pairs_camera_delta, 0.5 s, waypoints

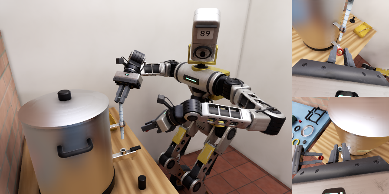R -106 12 838, -32 88 -36, -90 -17 39, 13. L 3 117 827, -74 35 58, 47 -35 81, 22. Base. Camera 702, 0 -92 -40

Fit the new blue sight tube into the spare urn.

R: position x=+0 y=+64 z=+28 rotation rx=+0.1 ry=+0.0 rz=-0.1 grip=-4 | L: position x=+0 y=+0 z=+0 grip=-5 | base forward=+0 left=+0 turn_left=+0.0
